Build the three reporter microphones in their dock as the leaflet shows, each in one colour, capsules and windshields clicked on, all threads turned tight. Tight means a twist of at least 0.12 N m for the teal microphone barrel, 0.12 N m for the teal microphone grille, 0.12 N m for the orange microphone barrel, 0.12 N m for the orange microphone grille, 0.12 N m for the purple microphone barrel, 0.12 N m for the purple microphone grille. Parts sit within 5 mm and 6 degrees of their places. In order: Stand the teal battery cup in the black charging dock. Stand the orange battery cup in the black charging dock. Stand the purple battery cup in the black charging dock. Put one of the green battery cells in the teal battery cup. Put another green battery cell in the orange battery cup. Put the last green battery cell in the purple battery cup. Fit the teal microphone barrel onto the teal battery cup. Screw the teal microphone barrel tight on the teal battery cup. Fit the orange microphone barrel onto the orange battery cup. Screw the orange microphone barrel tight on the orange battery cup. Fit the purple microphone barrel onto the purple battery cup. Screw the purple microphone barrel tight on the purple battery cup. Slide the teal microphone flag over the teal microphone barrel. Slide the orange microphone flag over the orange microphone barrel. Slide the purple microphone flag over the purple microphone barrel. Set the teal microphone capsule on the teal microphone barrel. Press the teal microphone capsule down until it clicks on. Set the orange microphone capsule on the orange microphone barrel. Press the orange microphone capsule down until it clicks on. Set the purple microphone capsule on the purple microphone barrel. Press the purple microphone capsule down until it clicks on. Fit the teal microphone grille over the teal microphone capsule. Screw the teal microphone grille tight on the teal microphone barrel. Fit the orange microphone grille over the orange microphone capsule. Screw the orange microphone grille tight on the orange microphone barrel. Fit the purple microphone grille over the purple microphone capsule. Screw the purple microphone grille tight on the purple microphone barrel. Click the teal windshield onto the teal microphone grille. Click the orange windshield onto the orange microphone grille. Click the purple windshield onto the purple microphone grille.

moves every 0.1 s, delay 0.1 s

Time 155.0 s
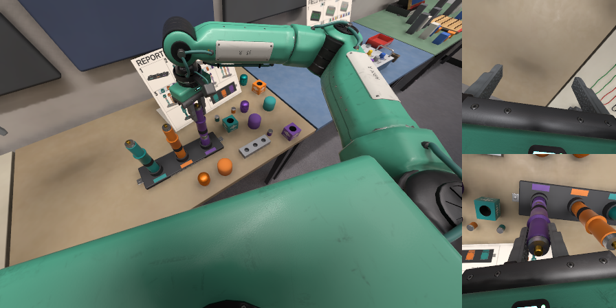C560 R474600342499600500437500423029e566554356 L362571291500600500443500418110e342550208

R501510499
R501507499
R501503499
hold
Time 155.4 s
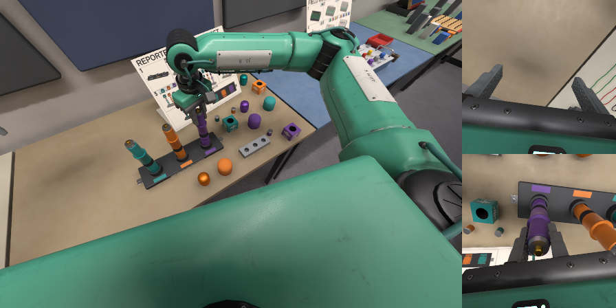C560 R474603342499600500437500423029e566556357 L362571292500600500443500418110e342550208

R501503500
hold
R501503500500501500500
R502504500500508500500
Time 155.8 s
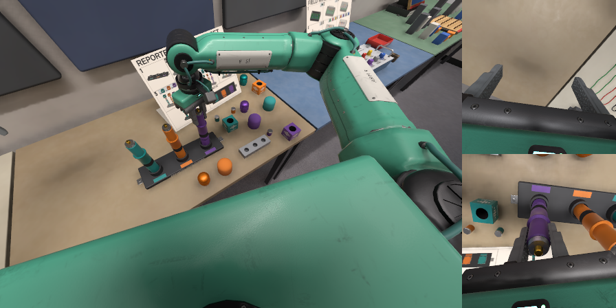C560 R474603342500600500436500423029e566556357 L362571292500600500443500418110e342550208

R502505500500517500500
R502506500500532500500
R502506501500545500500
R503506501500551500500
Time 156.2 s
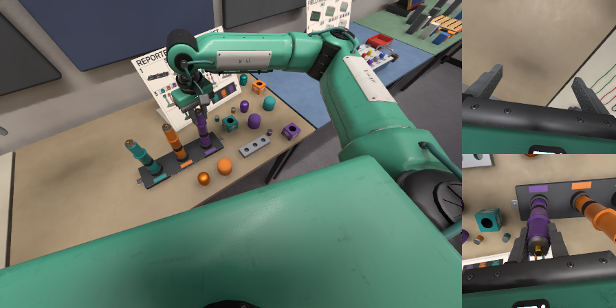C560 R474603342500600500409500458029e566556357 L362571292500600500443500418110e342550209

R503506501500553500500
R503506500500553500500
R503506500501553500500
R503506500501553500500
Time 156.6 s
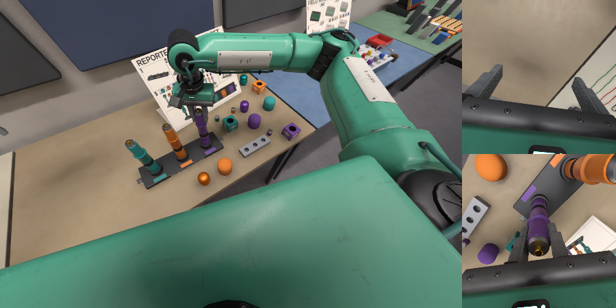C560 R475603342499600500403500526029e567557357 L362571292500600500443500418110e342550209

R503505500500553500500e502500500
R503505500500553500500
R503505500501553500500
R503505499501552500500
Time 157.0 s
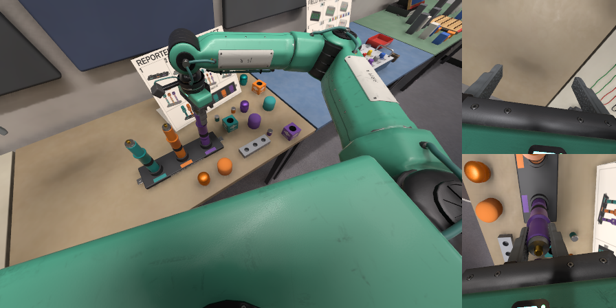C560 R475603342499600499451500587029e567556357 L362571292500600500443500418110e342550209

R503505499501552499500
R502505499501553499500
R502505499501553499500
R503505499501553500500
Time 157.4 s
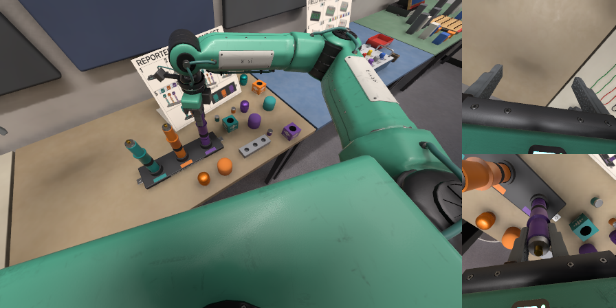C560 R475603341499600500536501593029e567556357 L362571292500600500443500418110e342550209

R502505499500553500500
R502505500500553499500
R501505499500553499500
R502505499501553499500
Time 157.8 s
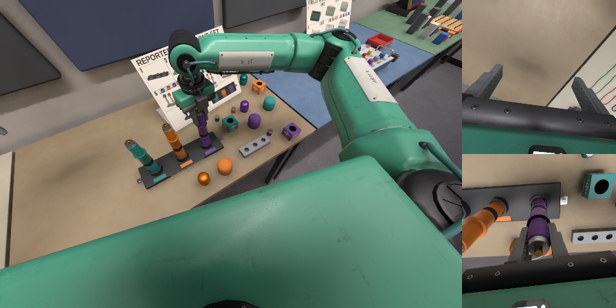C560 R475603341499600500592501539029e567557357 L362571292500600500443500418110e342550209

R502505499500552499500
R501505500500552499500
R501505500500553499500
R501505500500553499500
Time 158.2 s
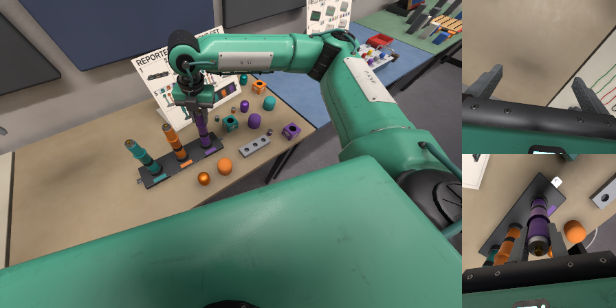C560 R474603341499600500596501472029e566557357 L362571292500600500443500418110e342550208

R501505500500551499500
R502505500500539499500e498501500
R502506500500524499510e498500500
R502505499500512499500
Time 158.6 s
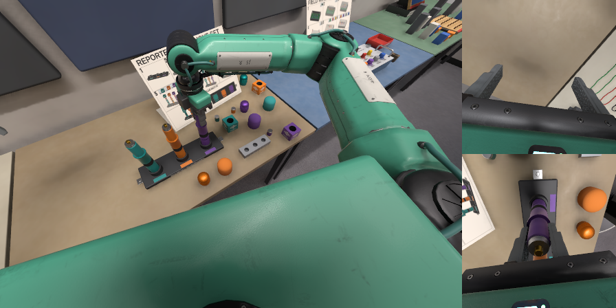C560 R474603341499600500557501418030e566557357 L362571292500600500443500418110e342550208

R502505499
hold
R502498499500497500500
R502497499500478500500
